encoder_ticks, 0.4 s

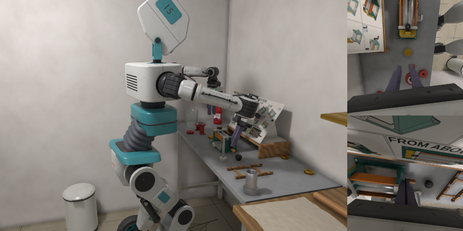R joints 70 34 -80 81 -87 100 59, 423 -181 49, -39 6 -92, -20 -98 2, 3. L joints 93 28 -91 91 -87 90 -29, 486 110 157, 0 0 -100, -100 4 0, 26. Torso joints 273. Base. Camera -431 -1195 536, 43 87 -24, 90 -44 -1
2849,2434,1139,2971,1063,3184,2719,3,3110,2370,1009,3086,1059,3071,1716,26,273,0,0,2048

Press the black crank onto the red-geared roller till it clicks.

2844,2458,1143,2988,1066,3173,2713,0,3111,2369,1009,3086,1059,3072,1717,26,273,0,1,2049
